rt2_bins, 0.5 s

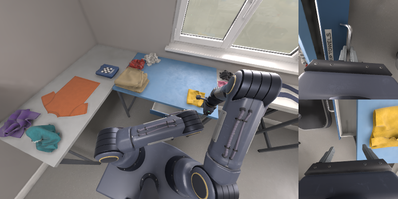R 495 -252 871, 0 1 -100, 100 0 0, 90. L 417 -55 689, 69 0 -73, -73 0 -69, 10. Base. Camera 41 21 1555, 53 18 -83, 32 -95 0

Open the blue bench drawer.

0 128 128 128 128 128 128 46 101 129 128 128 164 128 254 128 128 128
